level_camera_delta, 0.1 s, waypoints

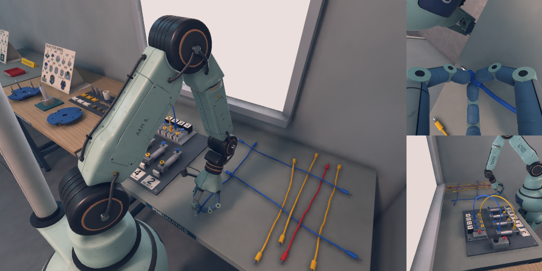R -19 652 435, -31 85 -43, 49 53 69, 11, tips 0 -15 129, 11 4 132, -13 5 132. Base. Camera 693, 0 60 80, 100 1 0

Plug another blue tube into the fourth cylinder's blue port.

R500500500500500500489t500502500i488497492m512496493 B500500500
